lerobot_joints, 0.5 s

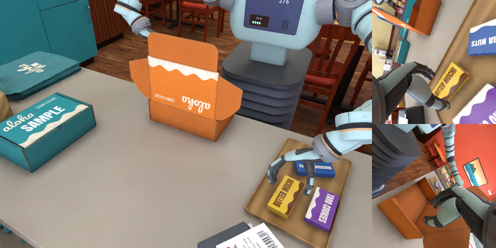R joints 36 99 -36 119 155 -57 -69, 391 -274 975, 20 18 -96, -6 98 17, 30, tips 12 18 104, 17 61 105, 3 61 105. L joints 62 50 -51 70 118 -73 -64, 605 213 853, 33 5 -94, 12 99 10, 67, tips 12 1 104, 18 -79 105, 3 -78 105. Torso joints 232. Base. Camera 1125 190 1373, -71 -36 -60, -46 89 1
{"right_j1.pos": 35.7, "right_j2.pos": 99.3, "right_j3.pos": -36.0, "right_j4.pos": 119.3, "right_j5.pos": 154.6, "right_j6.pos": -57.4, "right_j7.pos": -69.3, "right_grip.pos": 37, "right_thumb_x.pos": 12.5, "right_thumb_y.pos": 18.2, "right_thumb_z.pos": 104.2, "right_index_x.pos": 17.4, "right_index_y.pos": 60.5, "right_index_z.pos": 104.7, "right_middle_x.pos": 3.1, "right_middle_y.pos": 60.8, "right_middle_z.pos": 105.1, "left_j1.pos": 62.0, "left_j2.pos": 49.8, "left_j3.pos": -50.8, "left_j4.pos": 69.8, "left_j5.pos": 118.3, "left_j6.pos": -72.7, "left_j7.pos": -63.9, "left_grip.pos": 83, "left_thumb_x.pos": 12.4, "left_thumb_y.pos": 0.5, "left_thumb_z.pos": 104.2, "left_index_x.pos": 18.0, "left_index_y.pos": -78.8, "left_index_z.pos": 105.0, "left_middle_x.pos": 3.0, "left_middle_y.pos": -78.4, "left_middle_z.pos": 105.0, "t1.pos": 232.2, "forward.pos": 0.0, "left.pos": 0.0, "turn_left.pos": 0.0}

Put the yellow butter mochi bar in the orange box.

{"right_j1.pos": 35.8, "right_j2.pos": 99.2, "right_j3.pos": -36.1, "right_j4.pos": 119.3, "right_j5.pos": 154.6, "right_j6.pos": -57.4, "right_j7.pos": -69.2, "right_grip.pos": 37, "right_thumb_x.pos": 12.7, "right_thumb_y.pos": 18.5, "right_thumb_z.pos": 104.2, "right_index_x.pos": 17.4, "right_index_y.pos": 59.8, "right_index_z.pos": 104.7, "right_middle_x.pos": 3.1, "right_middle_y.pos": 60.9, "right_middle_z.pos": 105.0, "left_j1.pos": 59.4, "left_j2.pos": 46.9, "left_j3.pos": -50.5, "left_j4.pos": 66.1, "left_j5.pos": 116.2, "left_j6.pos": -70.3, "left_j7.pos": -68.2, "left_grip.pos": 70, "left_thumb_x.pos": 12.4, "left_thumb_y.pos": -5.5, "left_thumb_z.pos": 104.2, "left_index_x.pos": 18.0, "left_index_y.pos": -71.8, "left_index_z.pos": 105.0, "left_middle_x.pos": 3.0, "left_middle_y.pos": -73.4, "left_middle_z.pos": 105.0, "t1.pos": 232.2, "forward.pos": -0.1, "left.pos": 0.0, "turn_left.pos": 0.0}
